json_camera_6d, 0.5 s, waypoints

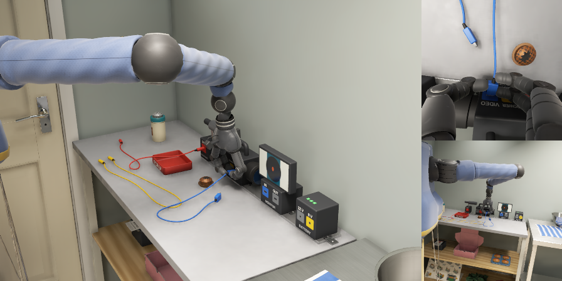R 64 114 1826, 10 89 44, -56 -32 77, 10, tips 0 -16 157, 15 14 159, -15 18 160. Camera 835, -3 -93 -37
{"arm": {"position": [0.064, 0.114, 1.826], "rotation": [-0.825, 0.320, -0.466, -0.557, -0.318, 0.767], "gripper": 0.010, "thumb": [0.000, -0.016, 0.157], "index": [0.015, 0.014, 0.159], "middle": [-0.015, 0.018, 0.160]}}

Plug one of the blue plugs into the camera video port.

{"arm": {"position": [0.071, 0.113, 1.830], "rotation": [-0.825, 0.321, -0.465, -0.557, -0.319, 0.767], "gripper": 0.000, "thumb": [0.000, -0.001, 0.148], "index": [0.015, 0.001, 0.152], "middle": [-0.015, 0.004, 0.152]}}
